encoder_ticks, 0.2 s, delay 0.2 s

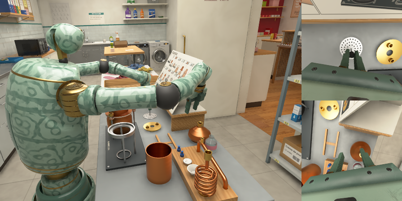R joints 107 42 -88 68 137 -105 -36, 629 -276 177, 2 26 -96, 100 8 4, 50. L joints 103 20 -103 78 113 -82 47, 609 87 65, 12 -8 -99, -57 -82 0, 15. Torso joints 223. Base. Camera -23 -925 582, 50 79 -36, 84 -54 -3
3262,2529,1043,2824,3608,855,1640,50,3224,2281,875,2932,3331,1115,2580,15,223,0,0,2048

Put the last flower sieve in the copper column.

3221,2441,1056,2579,3606,862,1594,50,3224,2281,875,2932,3331,1115,2580,0,223,0,0,2048
